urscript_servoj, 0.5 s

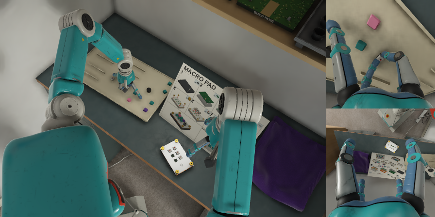R joints 122 17 -60 52 109 -115 -21, 419 35 559, 0 0 -100, -1 100 0, 126, tips 0 -73 123, 72 0 123, 0 72 123, -72 0 123. L joints 64 94 -122 95 -77 29 -145, 264 604 41, -1 0 -100, -85 -53 1, 11, tips 0 12 123, 94 0 111, 0 -12 123, -93 0 112. Torso joints 475. Base. Camera 194 -184 1245, 15 46 -88, 97 -25 4
servoj([2.1252, 0.2969, -1.0489, 0.9073, 1.9004, -2.0044, -0.3673]) # right
rq_move(0) # right
set_thumb([0.000, -0.073, 0.123]) # right
set_index([0.072, 0.000, 0.123]) # right
set_middle([0.000, 0.072, 0.123]) # right
set_ring([-0.072, 0.000, 0.123]) # right
servoj([1.1244, 1.6475, -2.1300, 1.6633, -1.3424, 0.5127, -2.5273]) # left
rq_move(233) # left
set_thumb([0.000, 0.012, 0.123]) # left
set_index([0.094, 0.000, 0.111]) # left
set_middle([0.000, -0.012, 0.123]) # left
set_ring([-0.093, 0.000, 0.112]) # left
set_torso([0.475])
set_base([0.000, 0.000, 0.0000])

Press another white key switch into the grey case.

servoj([1.1604, 1.7022, -2.1168, 1.7038, -1.3619, 0.5647, -2.5245]) # left
rq_move(255) # left
set_thumb([0.000, 0.007, 0.120]) # left
set_index([0.090, 0.000, 0.115]) # left
set_middle([0.000, -0.005, 0.120]) # left
set_ring([-0.089, 0.000, 0.115]) # left
